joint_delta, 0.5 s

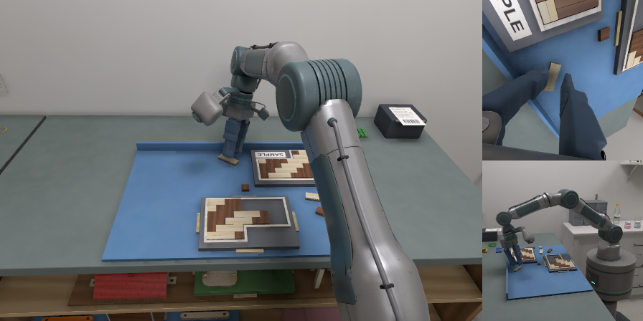R joints 3 49 61 14 85 -47, 674 32 49, -23 25 -94, -62 71 34, 25. Torso joints 29. Base. Camera -37 245 597, 75 -26 -61, -30 -95 4

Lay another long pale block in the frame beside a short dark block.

R501517478504502510500 B500500500
